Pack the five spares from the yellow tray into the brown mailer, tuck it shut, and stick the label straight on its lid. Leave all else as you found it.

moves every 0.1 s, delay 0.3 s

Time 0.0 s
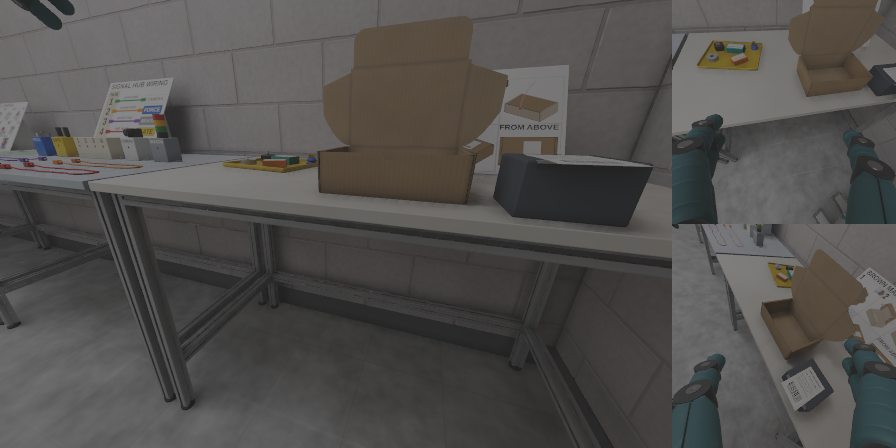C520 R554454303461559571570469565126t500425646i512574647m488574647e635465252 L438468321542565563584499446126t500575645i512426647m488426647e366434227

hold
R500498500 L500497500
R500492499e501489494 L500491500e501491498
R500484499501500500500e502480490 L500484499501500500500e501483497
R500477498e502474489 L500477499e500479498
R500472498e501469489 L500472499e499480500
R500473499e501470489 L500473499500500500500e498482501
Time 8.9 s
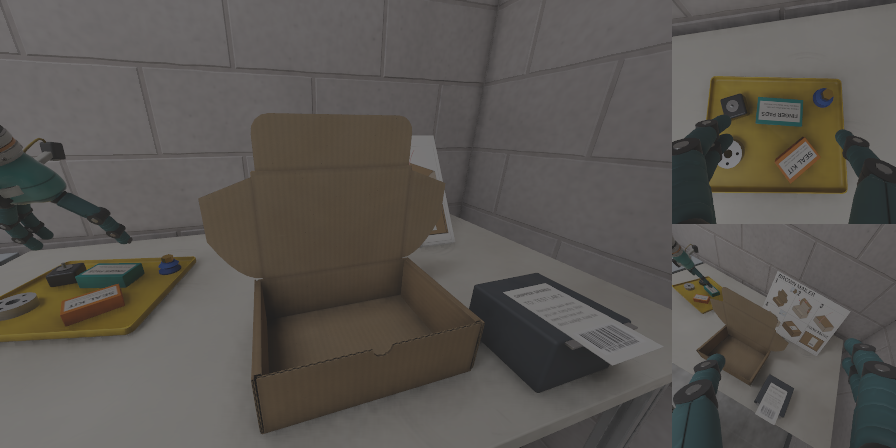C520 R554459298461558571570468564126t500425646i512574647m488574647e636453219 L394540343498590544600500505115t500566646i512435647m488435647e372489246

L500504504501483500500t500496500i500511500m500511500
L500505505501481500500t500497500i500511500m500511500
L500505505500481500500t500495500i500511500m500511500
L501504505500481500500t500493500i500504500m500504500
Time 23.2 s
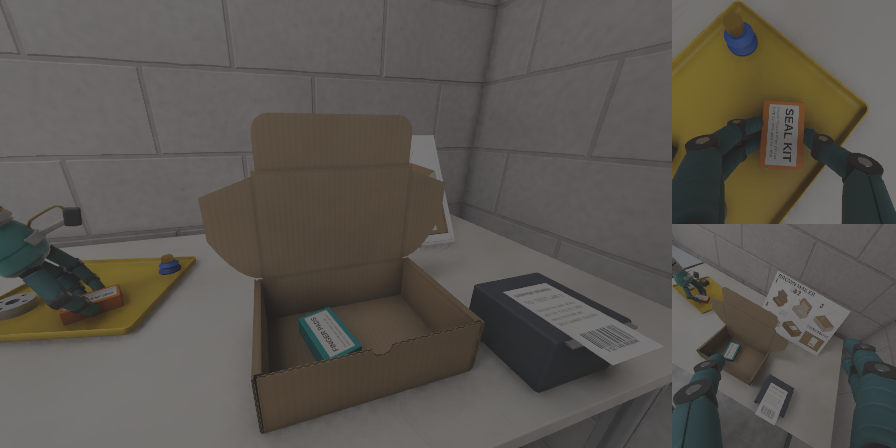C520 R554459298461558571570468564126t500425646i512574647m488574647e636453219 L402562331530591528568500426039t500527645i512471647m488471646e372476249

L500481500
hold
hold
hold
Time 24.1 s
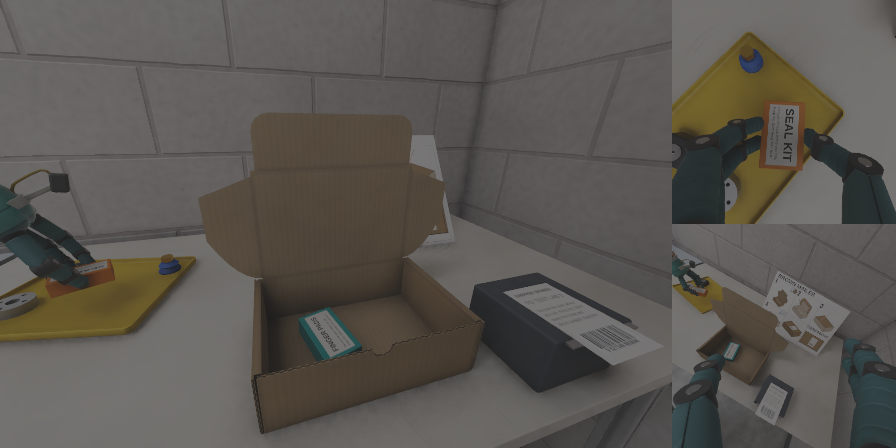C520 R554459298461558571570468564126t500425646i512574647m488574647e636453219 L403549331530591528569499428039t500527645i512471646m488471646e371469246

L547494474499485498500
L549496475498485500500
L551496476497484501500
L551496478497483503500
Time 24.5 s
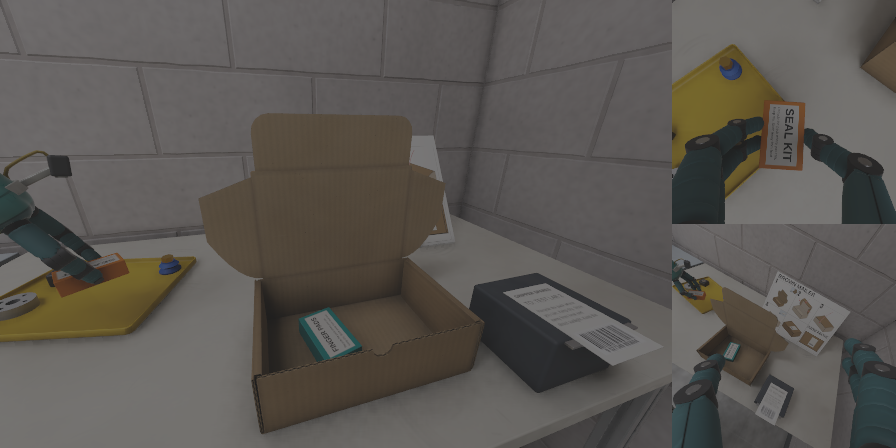C520 R554459298461558572570468564126t500425646i512574647m488574647e636453219 L417543322530589533579496439039t500527645i512471646m488471646e368462241

R500500500 L551496480497483505500
L551495483498483506500e532504544
L552494485498483506500e541503548
L553492489498483504500e548503548
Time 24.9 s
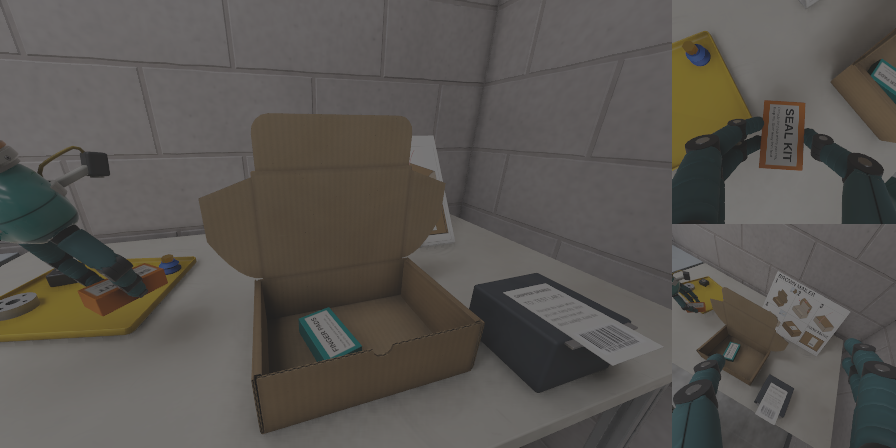C520 R554459298461558571570468564126t500425646i512574647m488574647e636453219 L438542311520591536591496459039t500527645i512471646m488471646e372461247

L553489494499484503500e554502544
L552488500500484502500e556501538
Re500501502 L552484506501485500500e555498530
L550487511502486498500e553500524
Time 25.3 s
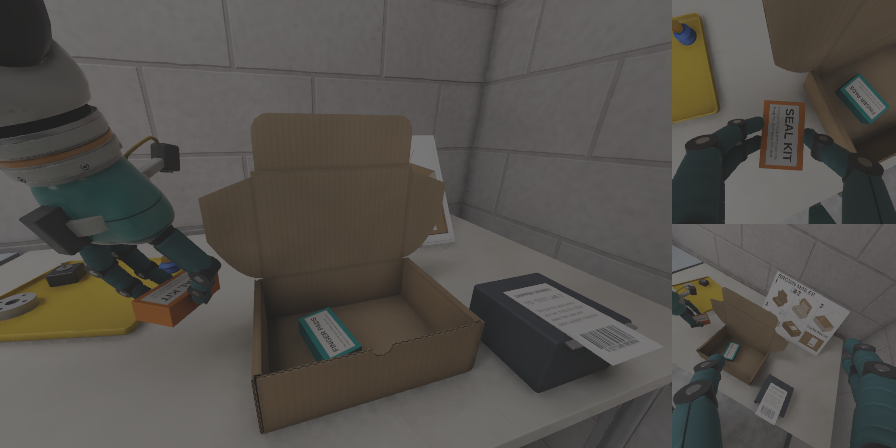C520 R554459298461558572570467564126t500425646i512574647m488574647e636453219 L460539305504593537598503483039t500527645i512471646m488471646e389462267

L548494515503487497500e550504519
L540513515503490497500
L532531512503493498500
L519543507502495499500
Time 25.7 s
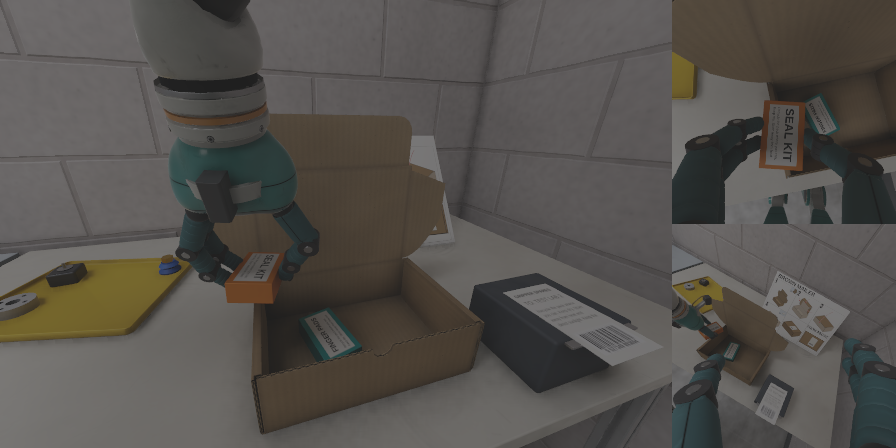C520 R554459298461558571570468564126t500425646i512574647m488574647e636453219 L482533307495593537600503505039t500527645i512471646m488471646e412463280

L510543503
L504535501501499499500
L501525500
L500515500
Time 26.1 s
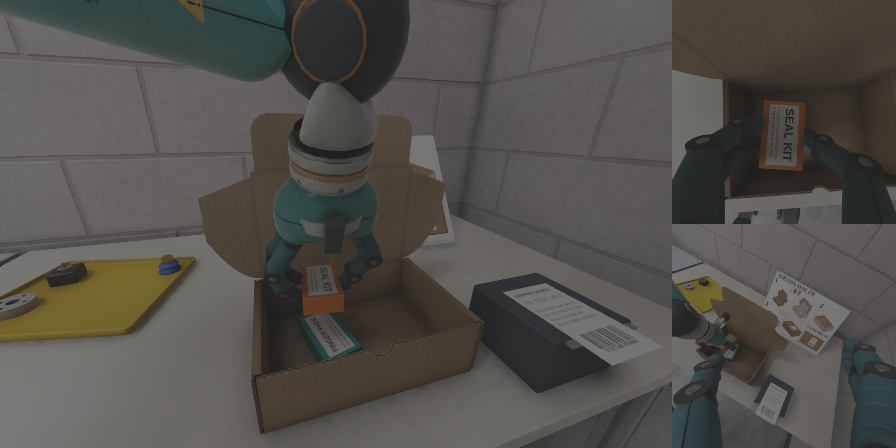C520 R554459298461558571570468564126t500425646i512574647m488574647e636453219 L496544312492591540598501518039t500527645i512471646m488471646e428471285

L500509500
hold
hold
L500500500
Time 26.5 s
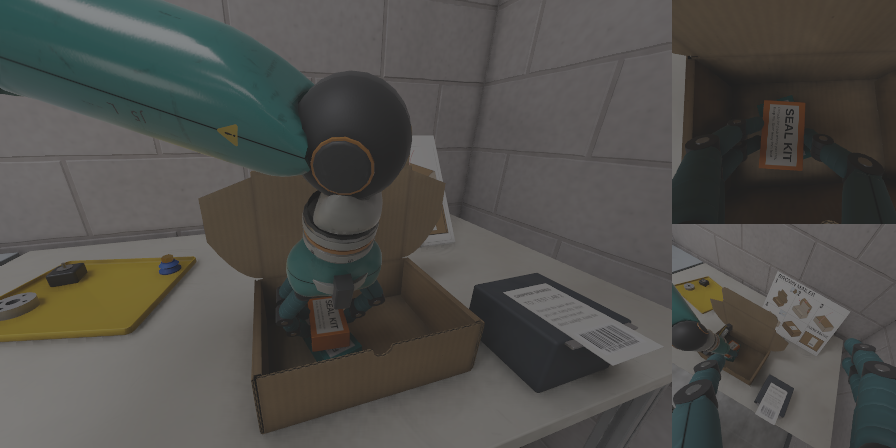C520 R554459298461558571570468564126t500425646i512574647m488574647e636453219 L497555312492591540598500519039t500527645i512471646m488471646e431479285

hold
Lt500485496i500515497m500511498
Lt500495499i500505499m500504499
Lt500501500i500499500m500499500
Lt500502500i500498500m500498500
Lt500503500i500497500m500497500
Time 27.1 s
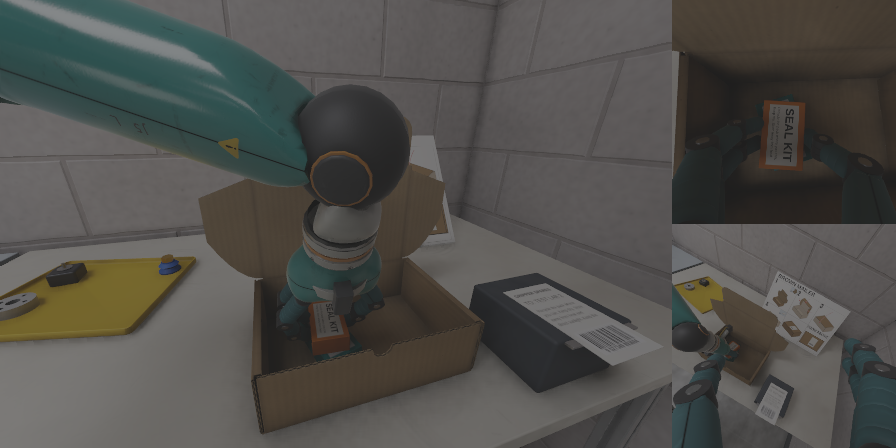C520 R554459298461558571570468564126t500425646i512574647m488574647e636453219 L497556312493591540598500519039t500527645i512471646m488471646e431480285

Lt500503500i500496500m500496500
Lt500506500i500495500m500495500
Li500497500m500497500
hold
hold
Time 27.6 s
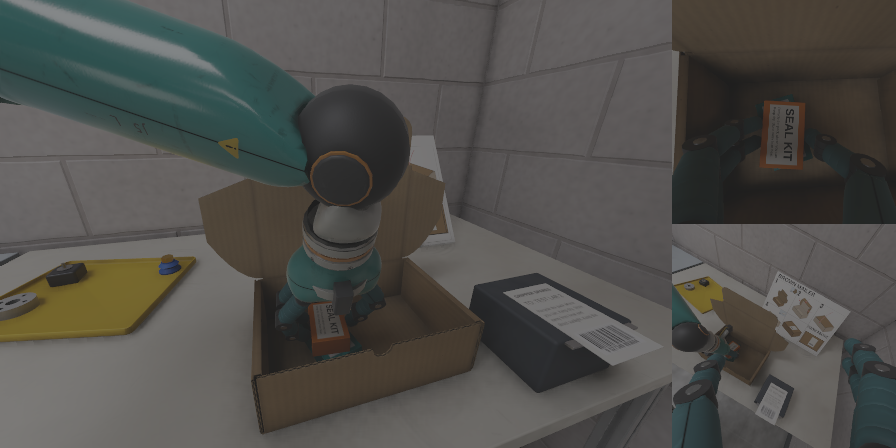C520 R554459298461558571570468564126t500425646i512574647m488574647e636453219 L497556312493591540598500519046t500531645i512468647m488468646e431480285

L500498500
L499488500
L498475500
L493462499
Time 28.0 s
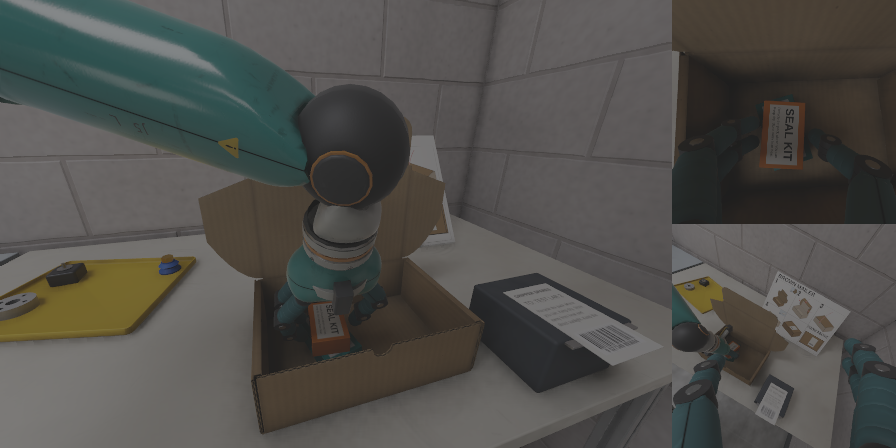C520 R554459298461558571570468564126t500425646i512574647m488574647e636453219 L497556312493591540598500519054t500536645i512465647m488465646e431480285

L486456498501500501500
L473459497502501501500
L460470496502501501500e462474489
L451488495502501502500
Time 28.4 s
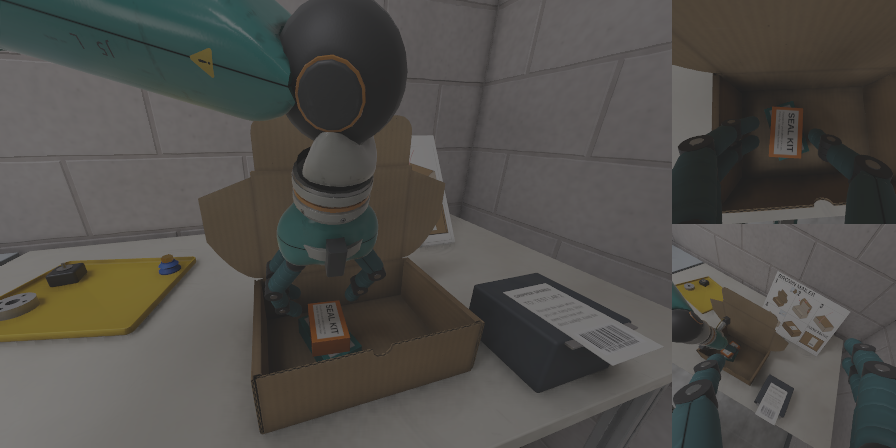C520 R554459298461558571570468564126t500425646i512574647m488574647e636453219 L495544312493591541598499519054t500536645i512465647m488465646e428474285

L447505495502502502500
L446515496503502502500
L446516498503501502500
L445514501
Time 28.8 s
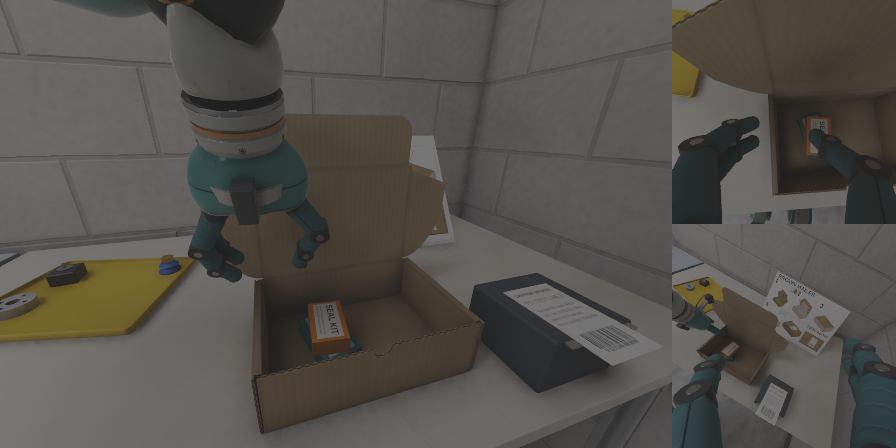C520 R554459298461558571569468564126t500425646i512574647m488574647e636453219 L477534310492589544599501517054t500536645i512465647m488465646e413463281

L445510506501499501500e459497469
L446505511501498501500e464492469
L447501516501497500500e469491469
L448496521500497499500
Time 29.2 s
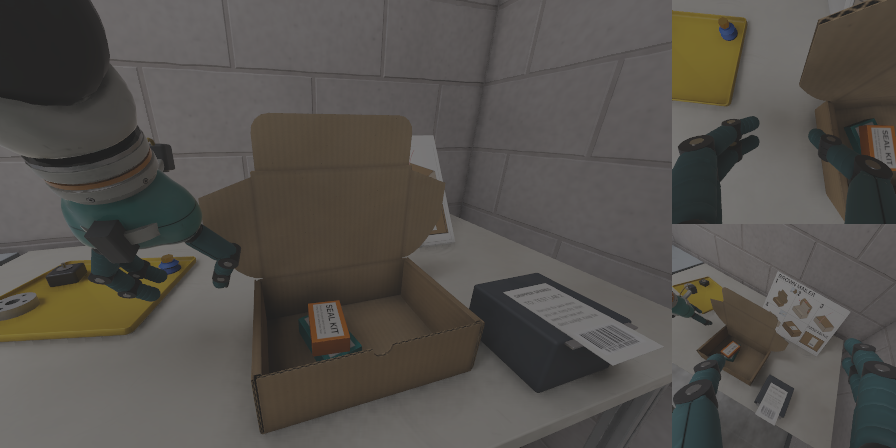C520 R554459298461558571569468564126t500425646i512574647m488574647e636453219 L454540310491588547599502515054t500536645i512465647m488465646e393465270

L449492524499496499500
L450493526499495499500
L450496527499495499500
L450498527500495499500
